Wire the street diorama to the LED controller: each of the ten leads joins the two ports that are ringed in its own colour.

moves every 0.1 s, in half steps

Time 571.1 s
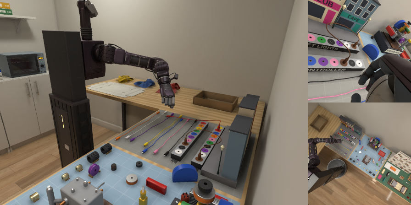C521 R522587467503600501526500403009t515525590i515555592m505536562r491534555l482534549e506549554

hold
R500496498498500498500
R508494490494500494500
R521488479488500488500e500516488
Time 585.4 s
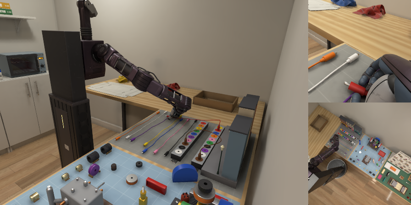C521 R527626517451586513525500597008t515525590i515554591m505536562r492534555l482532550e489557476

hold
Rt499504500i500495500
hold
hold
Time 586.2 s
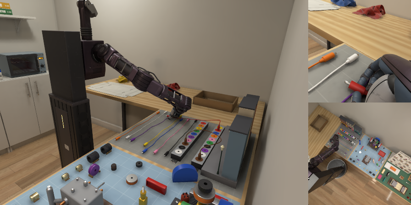C521 R527626518451586513525499597004t515527590i516549592m505536562r492534555l482532550e489557476

Rt500505498i501494497m500500499r500500498l501501499
Rt500510496i501491495m500500497l501500498
Rt501510496i502490495r500500497
Rt501509496m500500497l501500498
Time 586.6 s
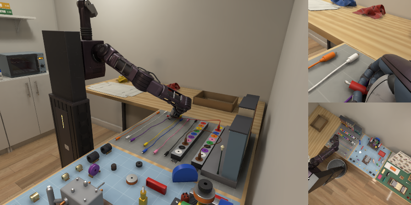C521 R527626518451586513525500597000t515529589i517548591m505536559r492534553l482533548e489557476

R498498500t501509496m500500497r500500498l501500498
R498496500i500491495r500500498
R498494500t501508497m500500497r500500498l500500498
R498492502t501505498i499494497r500500498l500500498
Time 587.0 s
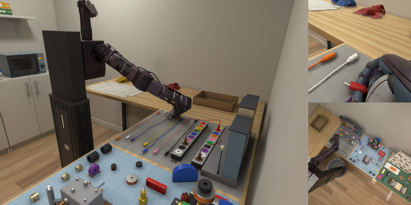C521 R527625517451586513525500597000t514529589i518548591m505536556r492534551l483533546e489557475

R498488502t501503499i499496498m500500498r500500498
R498482502m500501498r500501498l500501499
R498476502t501504499l500501499
R498478502i500495498
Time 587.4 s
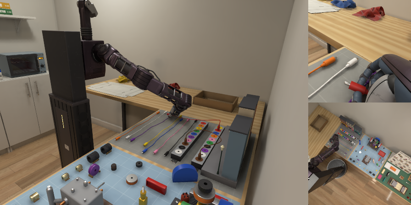C521 R527622517451586513525500597002t514528590i516548592m505537553r492534549l482534544e488554474

hold
hold
R498498500r499501499l500501499
hold
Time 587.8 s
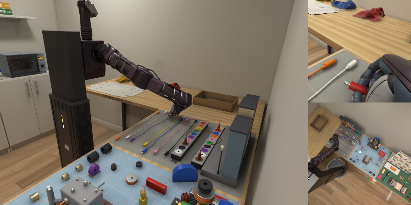C521 R527621517451586513525500597002t514528590i516548592m505537553r492535548l482534543e488553473

hold
hold
hold
hold
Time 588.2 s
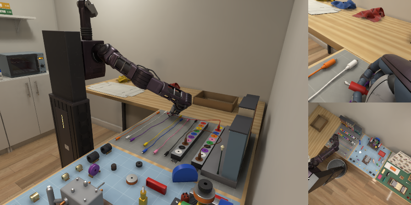C521 R527621517451586513525500597002t514528590i516548592m505537553r491535548l482535543e488553473

hold
hold
hold
R506484498498502494500
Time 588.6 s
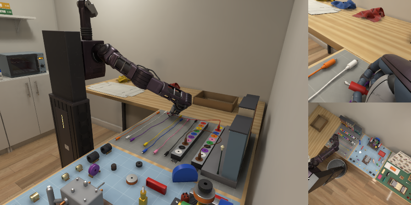C521 R527621517451586513526500597002t514528590i516548592m505537553r491535548l482535543e488553473

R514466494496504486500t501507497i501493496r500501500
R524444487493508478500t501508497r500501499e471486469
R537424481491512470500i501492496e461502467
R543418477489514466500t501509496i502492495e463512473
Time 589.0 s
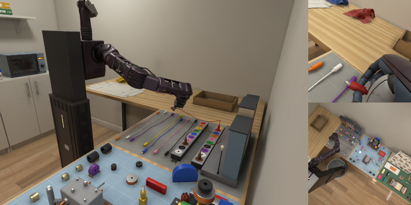C521 R534608514469594511532500595001t514529590i515548592m505537553r491536547l482535543e483551468

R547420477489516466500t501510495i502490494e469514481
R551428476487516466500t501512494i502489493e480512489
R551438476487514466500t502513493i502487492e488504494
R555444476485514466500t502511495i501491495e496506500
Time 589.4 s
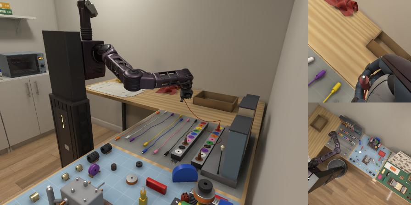C521 R544595508491600505541499591000t515534588i517542589m505537553r491536547l482535543e478553465

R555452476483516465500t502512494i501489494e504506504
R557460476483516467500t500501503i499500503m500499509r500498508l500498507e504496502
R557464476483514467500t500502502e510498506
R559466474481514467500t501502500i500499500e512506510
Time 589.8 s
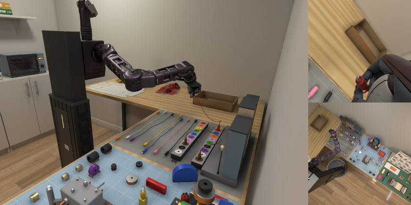C521 R559585501518598490552499585000t514534591i516543592m505536561r491534554l482533549e479554465

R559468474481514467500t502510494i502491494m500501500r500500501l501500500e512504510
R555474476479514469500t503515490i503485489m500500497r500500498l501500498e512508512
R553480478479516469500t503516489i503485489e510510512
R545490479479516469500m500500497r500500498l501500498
